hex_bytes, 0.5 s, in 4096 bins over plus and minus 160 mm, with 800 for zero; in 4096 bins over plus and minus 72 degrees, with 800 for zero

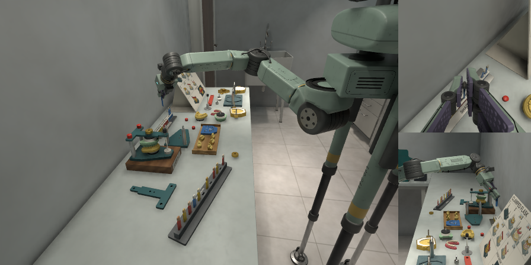R -202 308 978, -38 66 64, 86 1 50, 6. Base. Camera 503, -3 48 88, 100 5 0

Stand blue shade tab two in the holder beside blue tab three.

9B897DABD53D7FFA69FF6800800800
